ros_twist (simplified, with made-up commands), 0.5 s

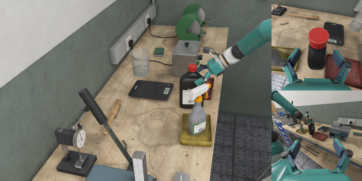R 417 -70 262, 15 99 -7, 99 -15 0, 96. L 409 460 161, 44 69 -58, 84 -54 0, 96. Camera -501 1176 832, 77 -35 -53, -45 -89 -8

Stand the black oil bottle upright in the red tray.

right_twist: {linear: {x: 0.000, y: 0.000, z: 0.000}, angular: {x: 0.00, y: 0.00, z: 0.00}}
right_gripper: {position: 0.096}
left_twist: {linear: {x: 0.004, y: 0.007, z: -0.005}, angular: {x: 0.00, y: 0.00, z: 0.00}}
left_gripper: {position: 0.056}
